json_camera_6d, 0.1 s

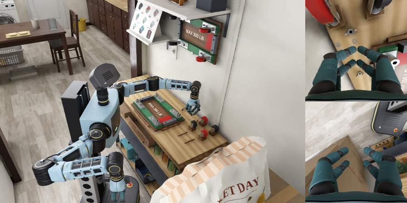R -151 430 1082, 0 82 57, -5 -56 82, 33, tips 19 -25 131, 19 25 131, -19 25 131, -19 -25 131. L 290 82 1746, -2 83 56, -96 14 -23, 1, tips 19 10 129, 19 -7 128, -19 -8 128, -19 8 128. Base. Camera 1129, 1 -82 -57
{"right": {"position": [-0.151, 0.430, 1.082], "rotation": [-0.999, 0.028, -0.042, -0.051, -0.564, 0.824], "gripper": 0.033, "thumb": [0.019, -0.025, 0.131], "index": [0.019, 0.025, 0.131], "middle": [-0.019, 0.025, 0.131], "ring": [-0.019, -0.025, 0.131]}, "left": {"position": [0.290, 0.082, 1.746], "rotation": [0.269, 0.544, -0.795, -0.963, 0.138, -0.232], "gripper": 0.001, "thumb": [0.019, 0.010, 0.129], "index": [0.019, -0.007, 0.128], "middle": [-0.019, -0.008, 0.128], "ring": [-0.019, 0.008, 0.128]}, "base": [0.000, 0.000, 0.000]}

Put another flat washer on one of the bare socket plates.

{"right": {"position": [-0.151, 0.429, 1.083], "rotation": [-0.999, 0.028, -0.042, -0.051, -0.565, 0.824], "gripper": 0.033, "thumb": [0.019, -0.025, 0.131], "index": [0.019, 0.025, 0.131], "middle": [-0.019, 0.025, 0.131], "ring": [-0.019, -0.025, 0.131]}, "left": {"position": [0.294, 0.088, 1.750], "rotation": [0.258, 0.545, -0.798, -0.966, 0.144, -0.214], "gripper": 0.013, "thumb": [0.019, 0.015, 0.131], "index": [0.019, -0.015, 0.130], "middle": [-0.019, -0.015, 0.131], "ring": [-0.019, 0.015, 0.131]}, "base": [0.000, 0.000, 0.000]}
